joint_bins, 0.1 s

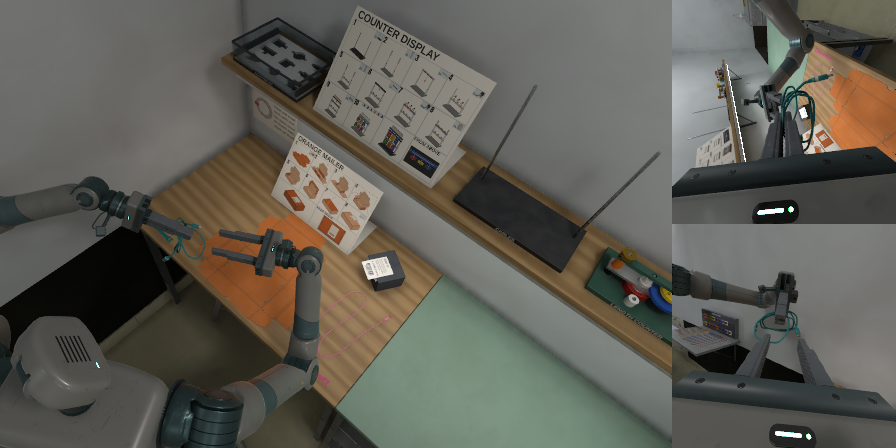R joints 31 19 1 113 108 -83 143, 539 -93 1223, 1 100 0, 100 -1 0, 51. L joints 81 46 -69 118 118 -42 62, 526 -11 1256, -1 -93 -38, 0 38 -93, 5. Torso joints 791. Base. Camera -79 -412 2308, 57 1 -82, 17 -98 11

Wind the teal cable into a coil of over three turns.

128 128 128 128 128 128 128 101 128 128 128 128 128 128 128 0 128 128 128 129
